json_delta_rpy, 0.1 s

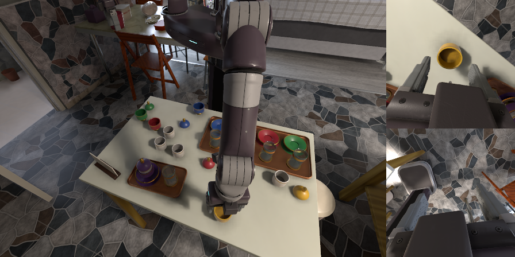R 277 -473 1099, 0 0 -100, 0 -100 0, 94. L 421 548 890, -1 -1 -100, 82 -58 0, 74. Base. Camera 588 647 1433, -39 -54 -74, -79 61 -4

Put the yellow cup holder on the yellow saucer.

{"left": {"position": {"x": -0.2, "y": 0.2, "z": -11.9}}}
